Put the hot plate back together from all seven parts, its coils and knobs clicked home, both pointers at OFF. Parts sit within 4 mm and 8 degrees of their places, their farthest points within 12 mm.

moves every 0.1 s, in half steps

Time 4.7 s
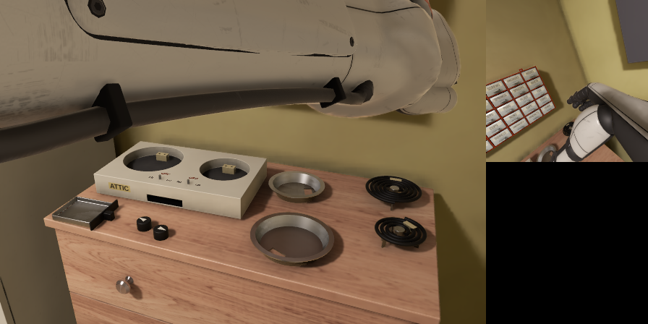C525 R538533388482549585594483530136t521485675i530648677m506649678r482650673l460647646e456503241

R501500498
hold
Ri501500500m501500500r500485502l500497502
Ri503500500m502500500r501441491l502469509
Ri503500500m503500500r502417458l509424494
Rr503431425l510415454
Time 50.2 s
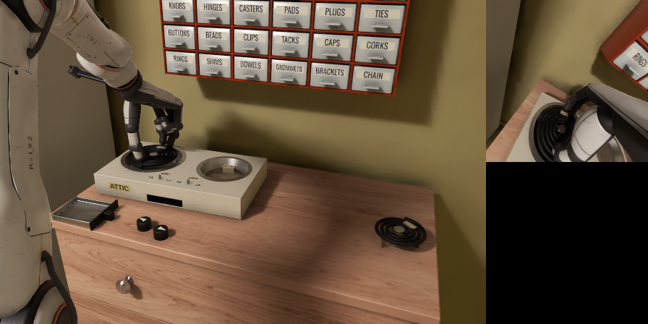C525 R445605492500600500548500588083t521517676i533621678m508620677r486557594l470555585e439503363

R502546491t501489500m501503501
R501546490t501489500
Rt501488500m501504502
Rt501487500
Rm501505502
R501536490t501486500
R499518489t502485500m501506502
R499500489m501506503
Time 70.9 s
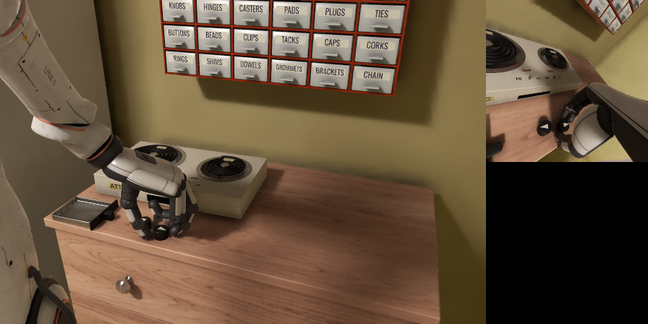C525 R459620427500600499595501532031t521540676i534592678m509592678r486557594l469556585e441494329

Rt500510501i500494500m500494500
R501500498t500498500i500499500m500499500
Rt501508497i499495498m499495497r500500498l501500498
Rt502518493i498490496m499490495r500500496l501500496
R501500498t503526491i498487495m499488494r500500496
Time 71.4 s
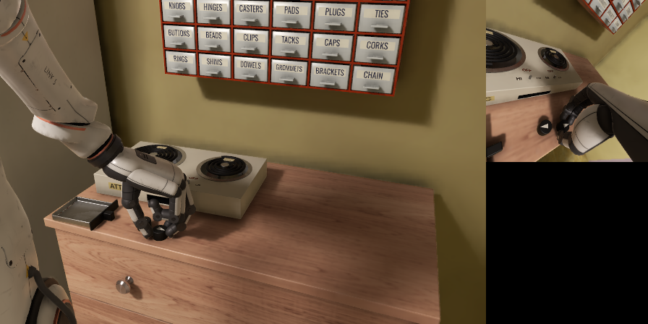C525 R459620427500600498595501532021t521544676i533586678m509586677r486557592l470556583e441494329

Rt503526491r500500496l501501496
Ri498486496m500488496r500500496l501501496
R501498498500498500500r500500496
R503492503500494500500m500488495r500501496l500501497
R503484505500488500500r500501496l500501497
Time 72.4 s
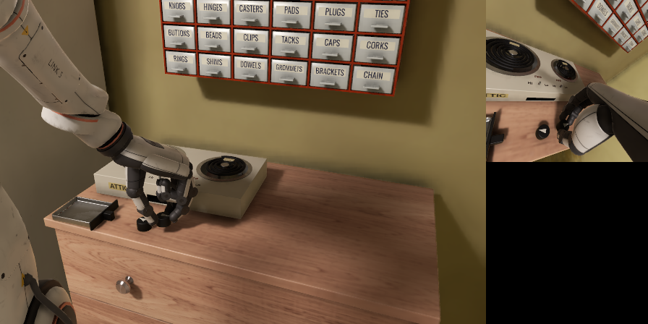C525 R460614432500600498582501557019t521545676i534586678m509586678r486558581l469559573e442494322

R510478519502466501500
R510478519502464501500
R509480518502464501500m499488495r499502499
R509480518502464501500
R509478521503464500500
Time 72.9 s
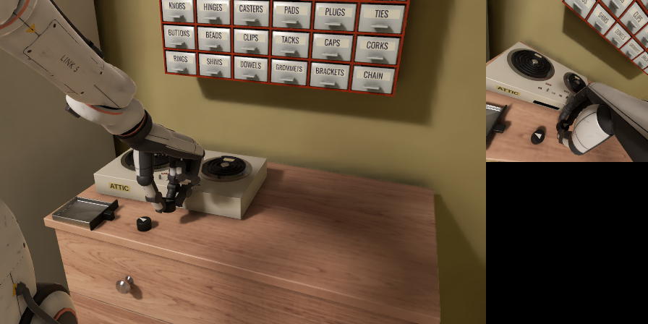C525 R462610436499600498561502579019t521545676i534586678m509586678r485561580l469560573e442494318

R509480521503464500500
R509482518502464501500
R510484516502468501500
R510484516502470501500
R508486515500470500500
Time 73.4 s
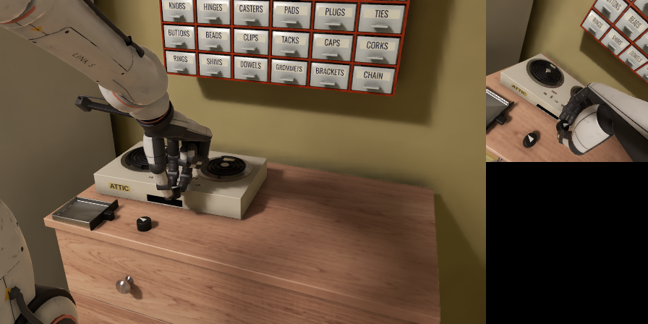C525 R464605442499600498532502595019t521546676i534586678m509586678r485561580l469560573e442494319

R508486515500470500500
R508486515502468501500
R509486518502466501500
R509486518500464500500
R510488519500464500500
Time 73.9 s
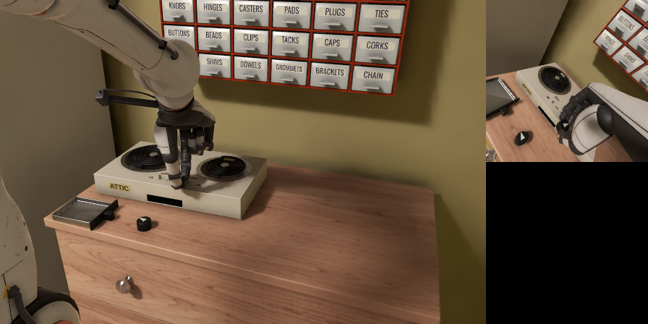C525 R467601448500600498499502600019t521546676i534586678m509586678r485561580l469560573e443494325

R510488519502464501500
R509488518500464503500
R509490518500464503500
R509494518502464501500
R509496518502466501500
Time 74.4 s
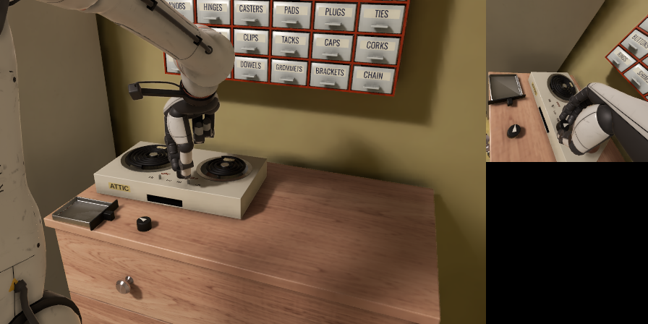C525 R469599454499600499465500594019t521546676i534586678m509586678r485561580l469560573e448495336

R507500514500472500500
R507506511500478500500
R505512507499484502500
R503514503499490502500
hold
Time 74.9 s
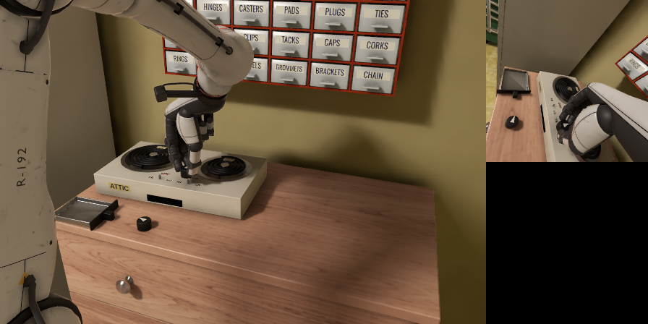C525 R470600457499600499448500585019t521546676i534586678m509586678r485561580l469560573e452497345

hold
R500498497
hold
hold
R500502497502502501500
R501504498502504501500
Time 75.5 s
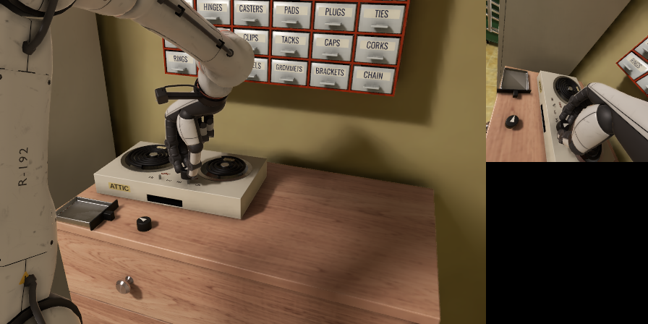C525 R470602457499600499448500585019t521546676i534586678m509586678r485561580l469560573e452497345

R501504498503504500500
R500506500501504498500
R498508499
R500510497
R500512497
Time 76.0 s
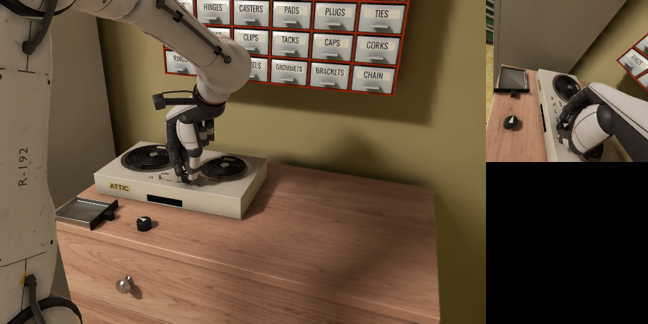C525 R470604458499600500450500587019t521546676i534586678m509586678r485561580l469560573e452497345

R501514498
R501516498
R501518496
R501526496
R500534497
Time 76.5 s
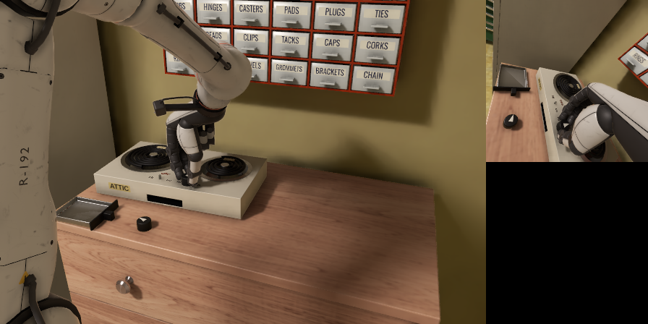C525 R470606458499600501450499587019t521545675i534586678m509585677r485561580l469560573e453497346

R501540496
R501544496
hold
hold
R501530496
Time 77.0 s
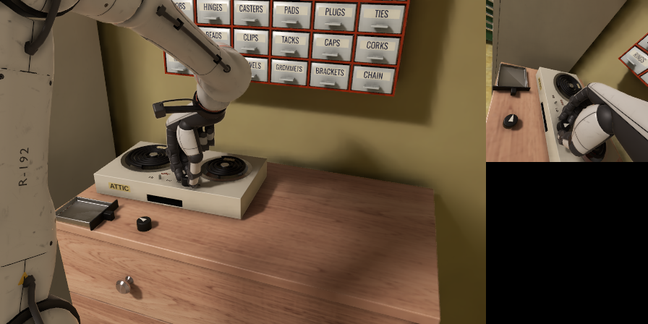C525 R470607458499600501450499587019t521544675i534585677m509585676r485561580l469560573e453497346

R501516496
R501506496
R501496496499500502500
R500494497
hold
R500496497
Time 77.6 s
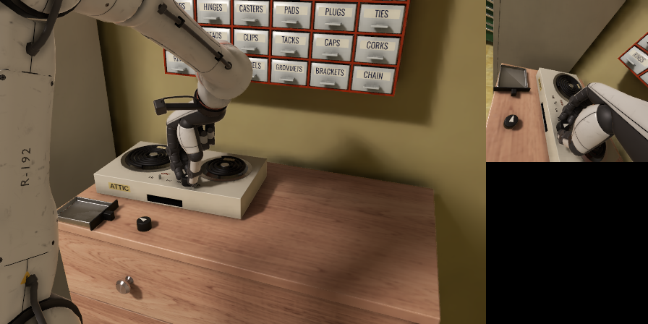C525 R470606458498600500450499587019t521545675i534586678m509585677r485561580l469560573e453498346

hold
Rt502519495i498490497m499491496
Rt501507499i499497499m500497499
Rt500499500i500501500m500501500
Ri500501500
Rt500499500i500502500m500502500
Rt500498500i500502500m500502500
Rt500495500i500507500m500508500r500499502l500499502
Rt500492500i500509500m500511500r500500505l500500504
Rt501494500m500508500r500499506l501498505
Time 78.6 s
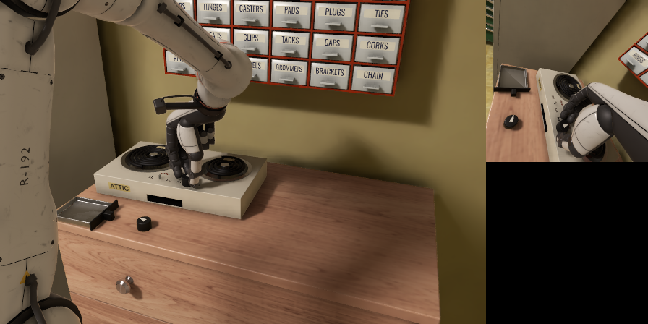C525 R470606458498600500450499587035t521538676i534594678m509595678r485560582l468559575e453497346

Rt501498500r501495506l502497508
R500496497r501496506l502497505
R495484491t500500501r500499506l501498504
R485470480500502500500r500501505l500500503
R467472459501504498500r500500503
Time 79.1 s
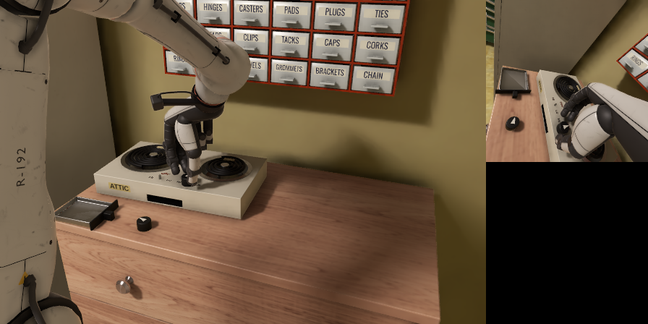C525 R469603456498600500451499587041t521535677i534597678m509598678r486557592l470555583e451496343

R448484441501506498500r500500502l500500502
R439504430500508500500
R437522429498508499500
R443540437497508500500
R454548449499506502500l501500500
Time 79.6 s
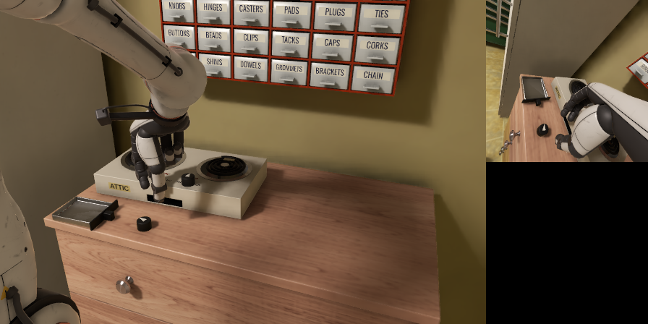C525 R453605439500600500457500590042t521535677i534597678m509598678r486557594l469555585e443494324

R471546466
R487536484500500500500
R497520495
hold
R501498498
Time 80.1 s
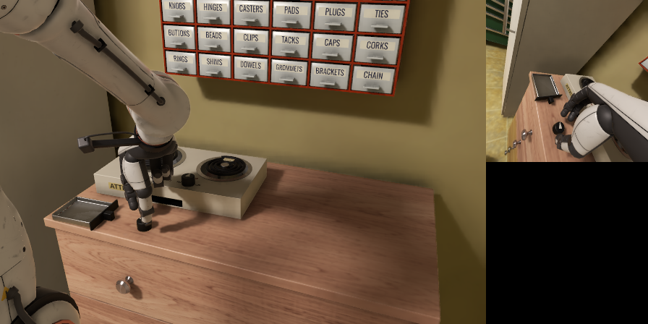C525 R449613435500600500459500591042t521535677i534597678m509598678r486557594l470556585e442494323

hold
R501502498
R501514498
R500526500499502502500
R500530500
R501526498500500500500
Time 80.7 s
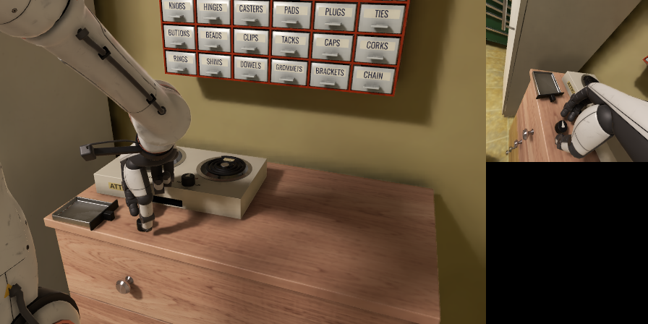C525 R449618435499600499459500591042t521535677i534597678m509598678r486557594l470556585e443494326

R503514497
hold
R500500497
hold
Rt500504500i500497500m500498500
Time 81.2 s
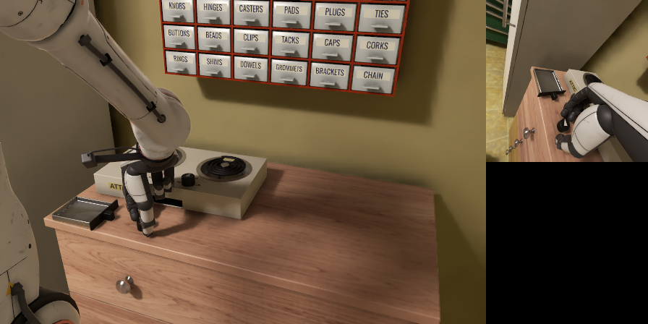C525 R449620435499600499459500591041t521535677i534597678m509598678r486557594l470556585e444494327

Rt500510500i500491500m500492500
R498498499t500513500i500487500m500488500
Rt500511500i500492500m500488500
Rt500501500m500495500
Rt501510496i498495498m500497498r500500498l500500498
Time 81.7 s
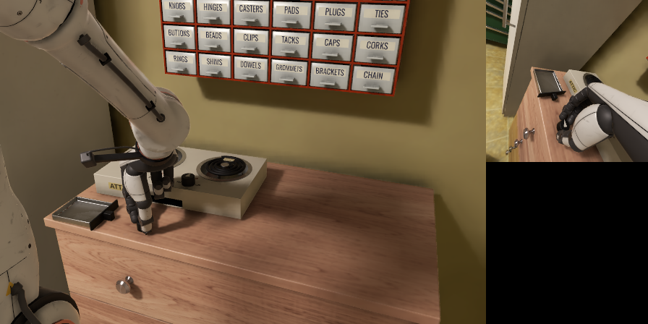C525 R449620435499600499459500591023t521543678i534587679m509588679r486557594l470556585e444494327

R501500498t502520493i498491497m500494496r500500496l500500496
Rt501518495i498493498m500495497r500500496l501500496
Rt501518495i498490497m500493497r500500496l501501496
Rt502520494i498489496m499491496r500500496l501501496
Rr500500496
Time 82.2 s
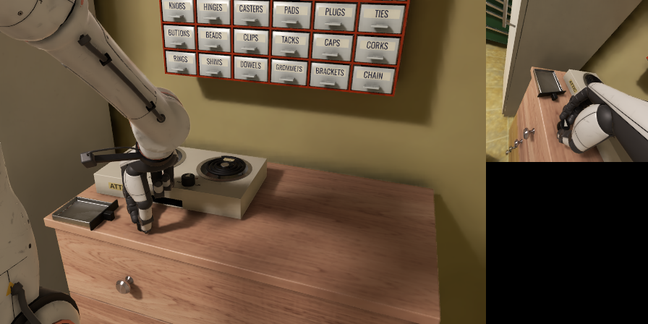C525 R449620435499600499459500591020t521546676i534587678m509588677r486557587l470557578e444494327

R501496498r500501496l500501497
R500480500502502501500t502522493i498489496r500501496l500501497
R502464504502506501500i498488496m500491496r499501496l500501497
R504452511500516500500t502523492m500490496r499501497l500501497
R503450518500526500500t502525492i498487496m500489496r499501497
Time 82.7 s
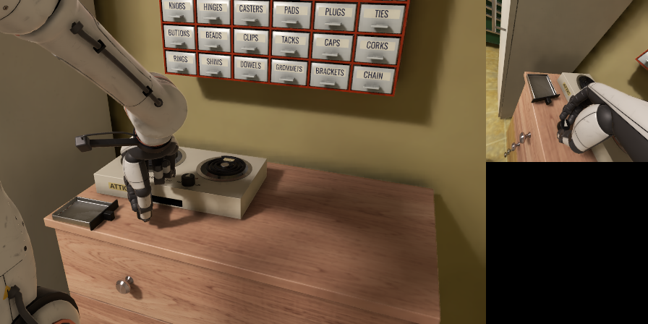C525 R449613437499600500467500594020t521546676i534587678m508588677r486558581l469558574e443494323

R503454524500532500500t502527490i498486495m500488495r500502498l500501498
R505464525498536499500
R505470525501536498500r500502499
R503476524501532498500r499502499
R502482523500532500500
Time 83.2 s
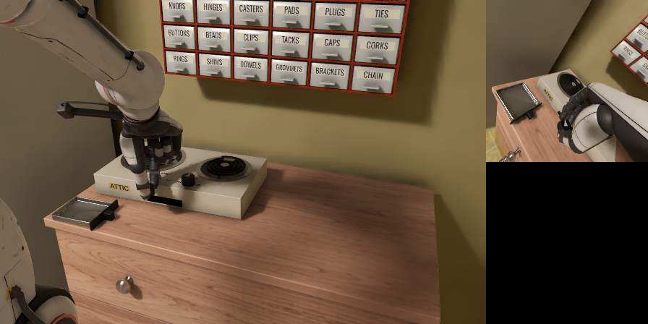C525 R450605444499600499498501600019t521547676i535587678m509588677r486561579l469559572e442494319

R503484524500532500500
R503486524501532498500
R503488524501534498500
R503488524500534500500
R505488525500536500500
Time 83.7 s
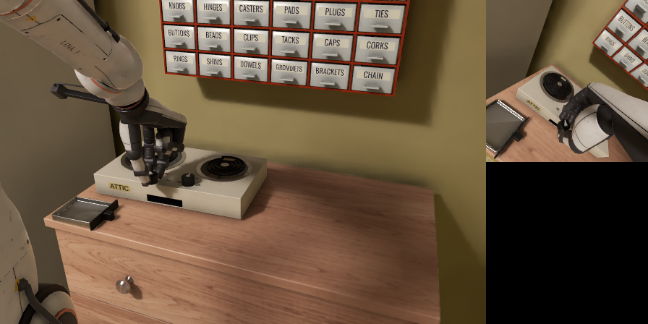C525 R451601451499600499530502596019t521547676i535587678m509588677r485561579l469559572e442494323

R507490526501536498500
R505492528501538498500
R504496527500538500500
R504496527500538500500
R506498524501536498500
